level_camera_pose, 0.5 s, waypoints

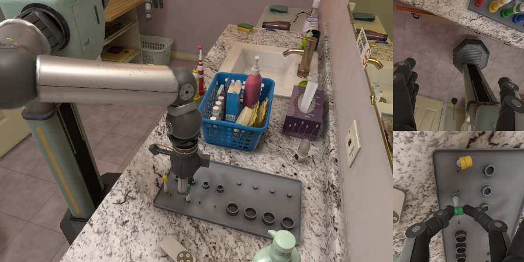R -25 591 477, 1 100 7, 24 -7 97, 11, tips 0 -14 145, 23 102 129, 0 14 147, -23 103 129. L -169 324 1111, 0 100 0, -6 0 -100, 126, tips 0 76 145, 23 -74 147, 0 -74 147, -23 -74 147. Base. Camera 670, 0 64 77, 100 0 0
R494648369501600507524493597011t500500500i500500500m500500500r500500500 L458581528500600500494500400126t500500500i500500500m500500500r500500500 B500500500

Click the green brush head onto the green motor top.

R494636369500600506520494598000t500530482i500490509m500457469r500490508
